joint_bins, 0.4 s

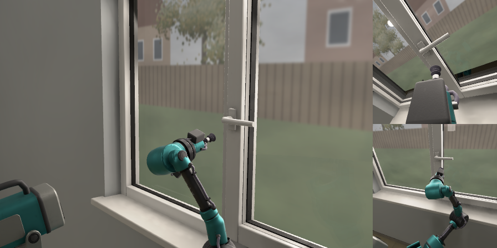R joints 157 73 -44 107 -143 99 -141, 282 -441 1485, 75 -63 21, -55 -77 -34, 40. Torso joints 414. Camera -796 -481 1661, 99 10 -13, 11 -99 1

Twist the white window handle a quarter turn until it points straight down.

123 129 129 99 107 84 122 255 128
